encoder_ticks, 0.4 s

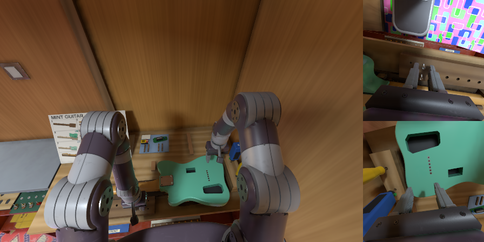R joints 4 30 16 106 0 26 -4, 436 -216 161, 1 0 -100, 0 100 0, 54. L joints -7 37 26 132 0 -15 7, 281 160 62, 0 0 -100, 1 100 0, 26. Torso joints 765. Base. Camera 24 -9 845, 71 -7 -70, -10 -99 0
2096,2391,2233,3259,2049,2349,1999,54,1964,2471,2339,3544,2051,1882,2123,26,765,0,0,2048

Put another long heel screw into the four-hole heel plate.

2096,2390,2234,3260,2049,2349,1999,54,1963,2487,2347,3533,2050,1870,2125,26,765,0,0,2048
